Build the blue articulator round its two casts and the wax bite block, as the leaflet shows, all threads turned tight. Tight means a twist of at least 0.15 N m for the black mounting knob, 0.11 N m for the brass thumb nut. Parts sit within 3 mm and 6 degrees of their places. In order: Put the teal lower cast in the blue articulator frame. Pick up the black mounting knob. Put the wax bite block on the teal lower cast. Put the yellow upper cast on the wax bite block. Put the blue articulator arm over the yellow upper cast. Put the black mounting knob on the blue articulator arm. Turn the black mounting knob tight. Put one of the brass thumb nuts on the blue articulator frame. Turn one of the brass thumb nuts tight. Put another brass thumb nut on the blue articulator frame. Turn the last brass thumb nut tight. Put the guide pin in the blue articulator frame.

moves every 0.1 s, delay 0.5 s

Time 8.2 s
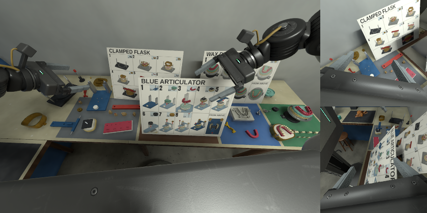C555 R541571320423563488475488596110e643555301 L418576339533559574572535440110e346552258

hold
R500497500 L500497500
R500490500e500490500 L500490500e500490501
R500481500e500481500 L500481500e500481500
R500474499e500475500 L500474500e500475500
R500472499e499475501 L500472499e500475501
R500474500e499476501 L501474499e500477502
R500478500e500477500 L500478500e500477500
R500484500e501480498 L500484500e499479498
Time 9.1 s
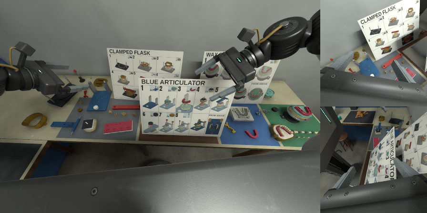C556 R541570320423563488475488596110e643556300 L418575339533559574572535440110e346553258

hold
hold
hold
hold
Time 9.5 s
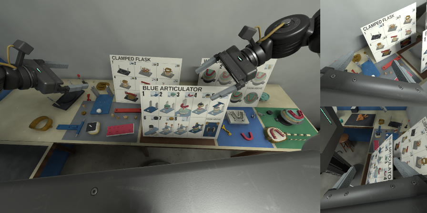C555 R541569320423563488475488596110e643556301 L418574339533559574572535440110e346552258

L500499501
R500499500
B499500498
B498500492
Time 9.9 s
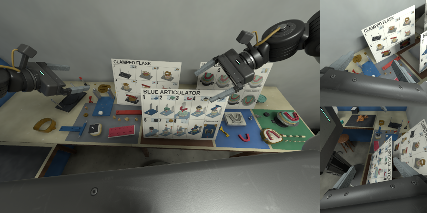C555 R541571320423563488475488596110e643556301 L418576339533559574572535440110e346552258

B496500482
B494500472
R502500499 L502499500 B491500463
B489500454
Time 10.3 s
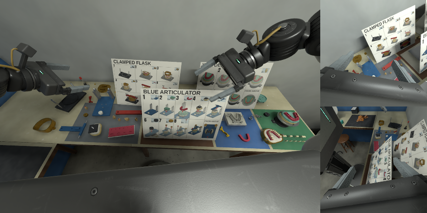C555 R541571320423563488475488596110e643555301 L418576339533559574572535440110e346552258

B486501445
R501499499 L501500499 B485501438
B483501433
R501499499 B482501428
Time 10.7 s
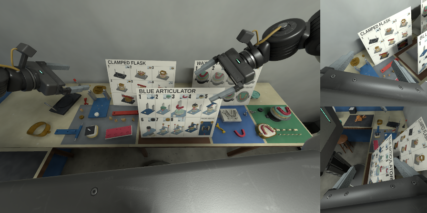C556 R541571320423563488475488596110e643555303 L418576339533559574572535440110e346552256

L500499500 B481501422
B480502418
L501499500 B480502416
R501500499 B479502415
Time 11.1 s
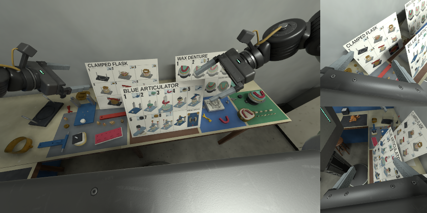C555 R541571320423563488475488596110e642555304 L419576340533559574572535440110e345552255

R500500499 B479502416
B479502416
B480502419
B481502422
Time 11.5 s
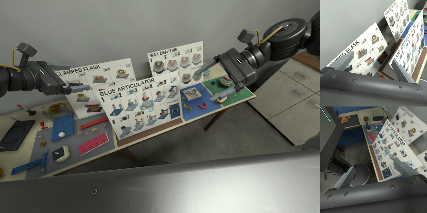C556 R541571320423563488475488596110e641555306 L419576340533559574572535440110e345552254

B482502426
B483501430
B484501436
L499500499 B486501445
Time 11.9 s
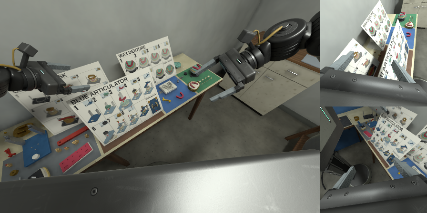C555 R541571320423563488475488596110e641555305 L419576340533559574572535440110e345552255

B488501451
B491501460
R498500501 L498500500 B493501468
B495501478
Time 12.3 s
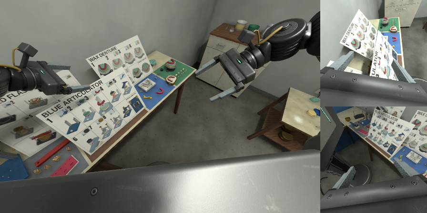C555 R541571320423563488475488596110e642555304 L419576340533559574572535440110e345552256

B497501487
R499500500 L499500499 B501501494
B508501492
B519500484
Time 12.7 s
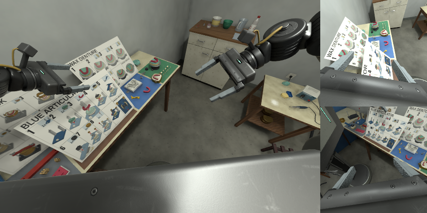C555 R541571320423563488475488596110e643555302 L419576340533559574572535440110e345552257

B530500473
L502502506 B540499464
B549498456
R502501503 B556498451
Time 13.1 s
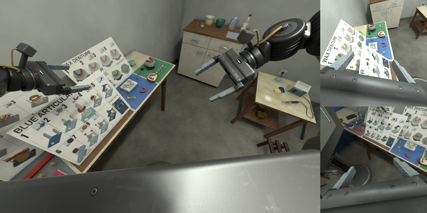C555 R541570320423563488475488596110e643555301 L418576340533559574572535440110e346552258

L501500501 B563497447
B567496443
B570496439
B570496442
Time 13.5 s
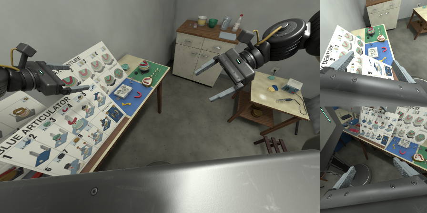C555 R541571320423563488475488596110e643555301 L419576340533559574572535440110e346552253

B570496443
B567496445
B563496448
B557496453
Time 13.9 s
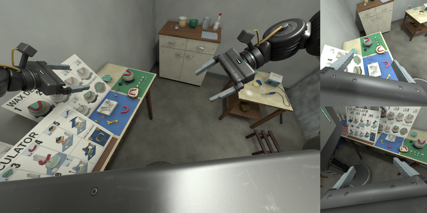C555 R541570320423563488475488596110e643555300 L419576340533559574572535440110e346552252

B548497462
B541498470
B531498478
B520499486
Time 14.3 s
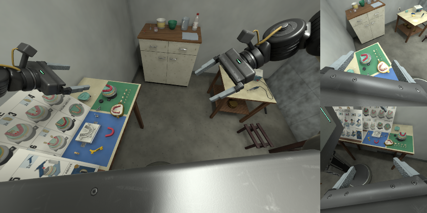C556 R541571320423563488475488596110e643555299 L419576340533559574572535440110e346552251

R499499497 L499499496 B509499494
hold
hold
hold
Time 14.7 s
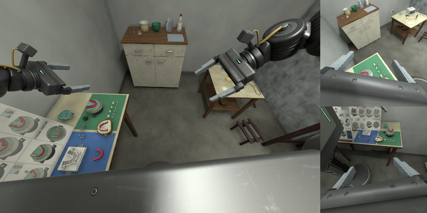C556 R541571320423563488475488596110e643555299 L419576339533559574572535440110e345552254

R500500501 L500500501
hold
hold
hold
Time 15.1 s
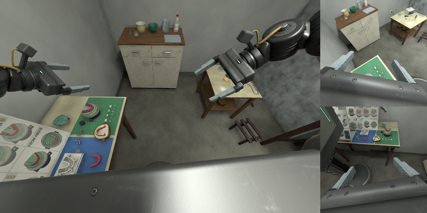C555 R541571320423563488475488596110e644555300 L418576339533559574572535440110e346552258

hold
hold
hold
L489510499494498499482 B500500500
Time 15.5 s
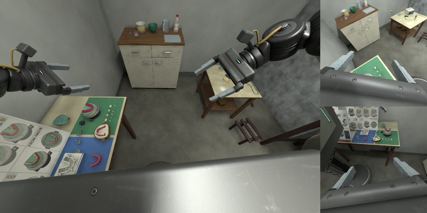C556 R541571320423563488475488596110e643555300 L418576339533559574572535440110e346552257

L478519496488495498500
L469527493484493497500
L466529492483492498500
L464531493482492498500
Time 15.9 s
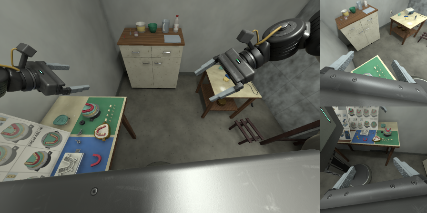C555 R541571320423563488475488596110e643555301 L418576340533559574572535440110e346552258

L464531493482491499500
L464530493482491499500
L464530493482490500500
L464530493482490500500e501499506
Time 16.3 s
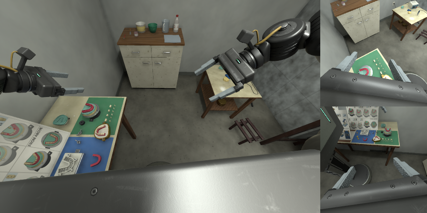C555 R541571320423563488475488596110e643555301 L410584338530569566577523440092e345552255

L465530492482489501500e502495507
L464529492483489502500e502493508
L464529492483489502500e502494511
L464528492483489503500e503494515
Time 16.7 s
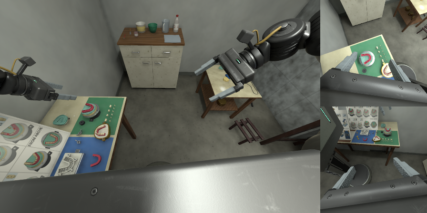C555 R541571320423563488475488596110e643555300 L395596335525583550584507446092e344553252

L465528492483488503500e504493517
L465529493484488504500e506491519
L464530492484488505500e508490522
L465530492484489505500e508492524
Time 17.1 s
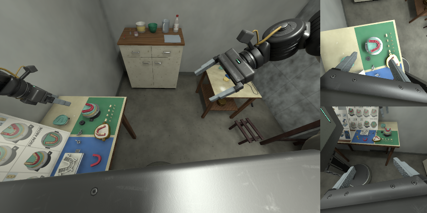C555 R541571320423563488475488596110e643555301 L381608332518593531591496458092e345552255

L464531491485488506500e511493527
L465532491485488507500e514495532
L466533491486489507500e516496534
L474531493489492505500e515501530
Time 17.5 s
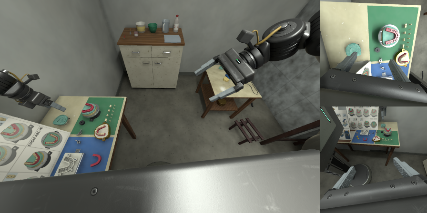C555 R541571320423563488475488596110e644555301 L367620329511599511596492475092e347549262

L483527494493495504500
L493516497
hold
hold
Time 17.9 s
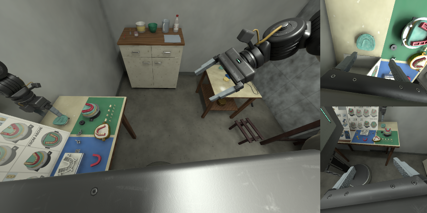C555 R541571320423563488475488596110e643556301 L352633325504600491600496493092e351547272

L500500500
hold
hold
hold
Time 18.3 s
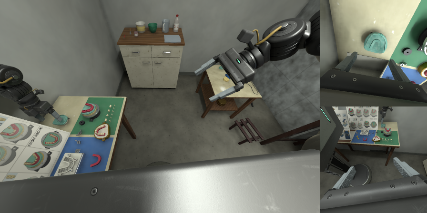C556 R541571320423563488475488596110e643555300 L346641323500598482600500499092e356548281

L501504511
L501510520500501500500
L502519516
L501525505
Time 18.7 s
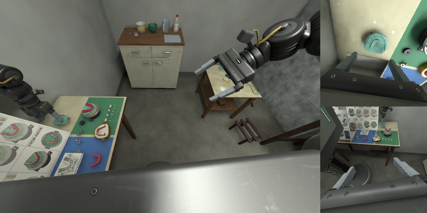C555 R541571320423563488475488596110e643555301 L346641323500599483600500499092e356548281

L500525497
L499522495
L499519495
L500516497
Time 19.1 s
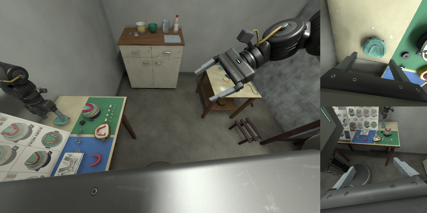C555 R541570320423563488475488596110e643555301 L346644329500599483600500498092e358549286

hold
L500503500
hold
L500500499500500500478
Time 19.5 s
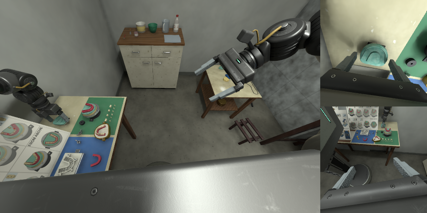C555 R541570320423563488475488596110e644555301 L346654328500598483600500498092e360555288

hold
hold
hold
hold
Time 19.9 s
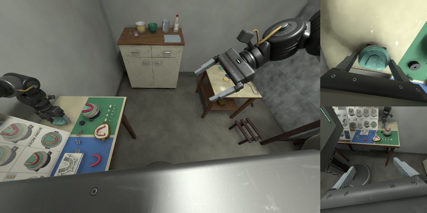C556 R541571320423563488475488596110e643555300 L346657327500598483600500498092e360557288

L500500500500500500494
hold
hold
R500498500 L500498500
R500492500e500492500 L500492500e500491501
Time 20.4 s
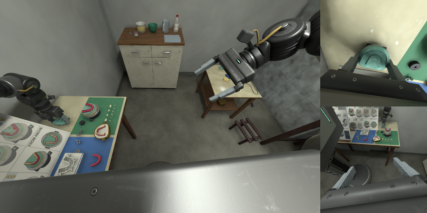C555 R541571320423563488475488596110e643555301 L346657327500598483600500498075e360558288

R500484500e500484500 L500484500e500483500
R500476499e499478501 L500475500e499477499
R501476499e499478501 L501474499e499477499
R501475499e499477501 L500473500e499475499
R500477500e500477500 L500476500e500476500
R500479500e500478500 L500478501e500478500
R500482500e500481500 L501481500e500481501
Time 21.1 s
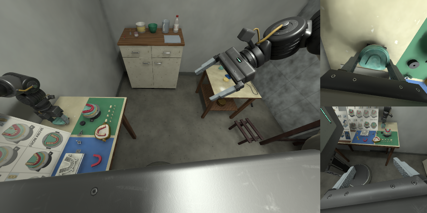C556 R541570320423563488475488596110e644555300 L346656327500598483600500498075e360557288

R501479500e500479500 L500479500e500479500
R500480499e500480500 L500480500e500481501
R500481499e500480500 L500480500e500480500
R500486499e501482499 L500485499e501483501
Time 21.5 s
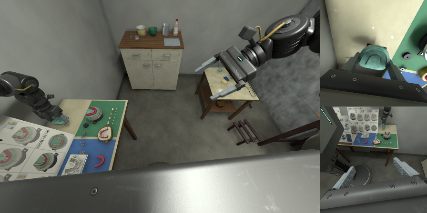C555 R541569320423563488475488596110e643554301 L346655327500598483600500498075e360556288

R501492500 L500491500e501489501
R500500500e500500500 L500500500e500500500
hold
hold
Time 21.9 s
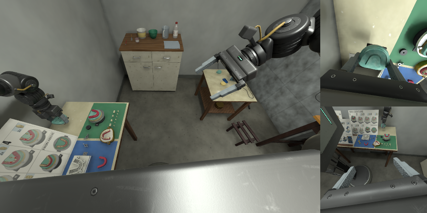C555 R541568320423563488475488596110e643554301 L346655327500599483600500498075e360556288

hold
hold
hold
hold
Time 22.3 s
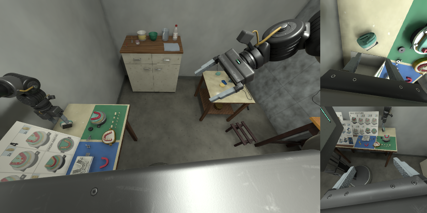C555 R541571320423563488475488596110e643555301 L346657327500599483600500498069e360557288

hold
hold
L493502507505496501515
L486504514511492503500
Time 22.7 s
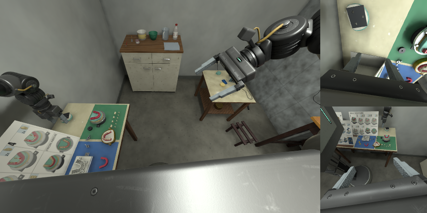C555 R540569320423563488475488596110e643555301 L346656327500598483600500498069e360556288

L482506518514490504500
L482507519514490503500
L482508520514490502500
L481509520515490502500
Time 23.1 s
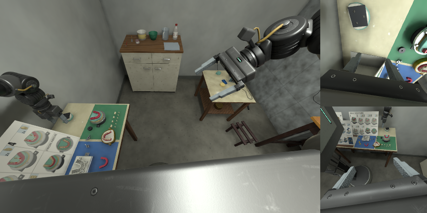C555 R540569320423563488475488596110e643555301 L346656327500598483600500498069e360556288

L482510521515490502500
L482512520514490501500
L485514517511492501500
L490516512508495501500
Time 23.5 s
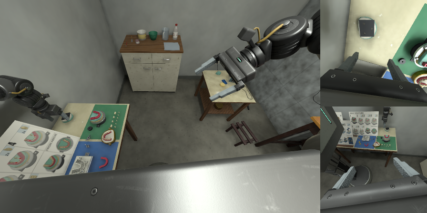C555 R540569320423563488475488596110e643555301 L340658334497600498599503510084e357558283

L495511507
L498505503502499500500
hold
hold
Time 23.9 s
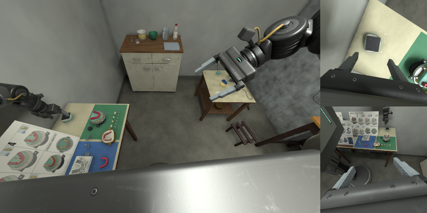C555 R540569320423563488475488596110e643555301 L333662342494598517597502525084e355562279

hold
L499512502
L499525505
L499531507
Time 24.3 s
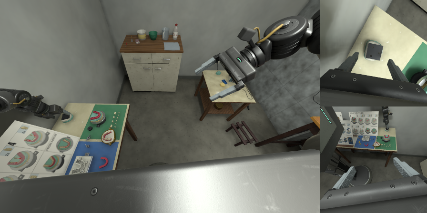C556 R541569320423563488475488596110e643555301 L330666345493597524596500529084e356566279

L498527507
L498522505
L499517504
L500510502
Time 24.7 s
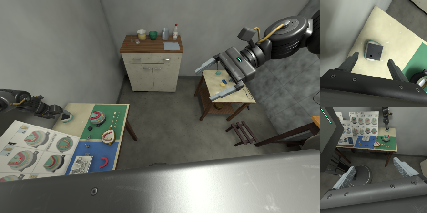C555 R540569320423563488475488596110e643555301 L330668346493597524596500530084e356567280

hold
hold
L500500500500500500460
L500500500500500500460
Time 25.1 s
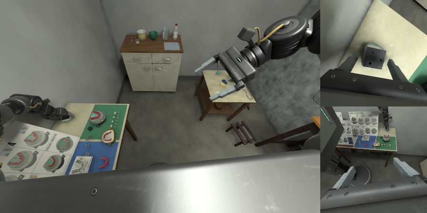C556 R540569320423563488475488596110e643555300 L329679348493597524596500529084e363577286

L500500500500500500460
L500499500500500500460
L500499500500500500490
L500499500500500500490
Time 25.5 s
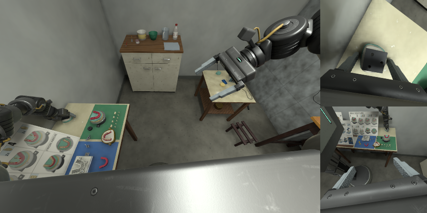C555 R540569320423563488475488596110e643555301 L329682348493597524596500529084e365580288

L500499500500500500490
hold
hold
hold
hold
